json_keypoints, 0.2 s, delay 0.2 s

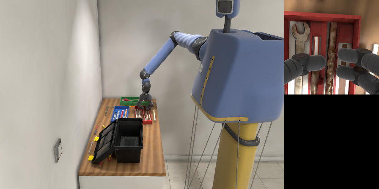R 377 -740 41, 0 -25 -97, -100 7 -1, 16, tips 0 -20 159, 15 18 160, -15 18 160. Base. Camera 718 1294 1061, -14 -91 -39, -99 15 1
{"arm": {"points": [377.7, -709.6, 157.0, 395.1, -740.9, 41.1, 359.4, -738.5, 40.6], "thumb": [0.0, -20.2, 158.9], "index": [15.2, 18.0, 160.1], "middle": [-15.2, 18.2, 159.9]}, "base": [0.0, 0.0, 0.000]}

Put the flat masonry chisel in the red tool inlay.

{"arm": {"points": [377.9, -711.3, 169.5, 396.6, -742.1, 53.5, 358.1, -739.6, 53.0], "thumb": [0.0, -22.3, 158.7], "index": [15.2, 20.8, 160.1], "middle": [-15.2, 20.5, 159.9]}}
